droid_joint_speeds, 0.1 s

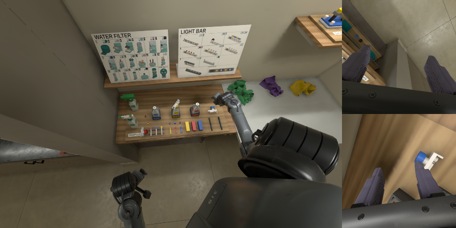R joints -16 15 47 81 -22 -48 -101, 270 -686 1024, 28 -40 -87, -94 7 -34, 53. L joints -10 7 -30 120 3 -107 29, 310 91 1148, 0 0 -100, 0 100 0, 94. Torso joints 774. Base. Head -50 65. Camera 199 -47 1885, 28 -33 -90, -77 -64 0

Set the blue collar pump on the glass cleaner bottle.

[-0.38, 0.36, -0.73, -0.61, 0.58, 1.38, -1.13, 0.43, 0.00, 0.00, -0.01, 0.02, 0.00, -0.02, 0.00, 0.00, -0.008, 0.000, 0.000, 0.00, 0.00, 0.00]
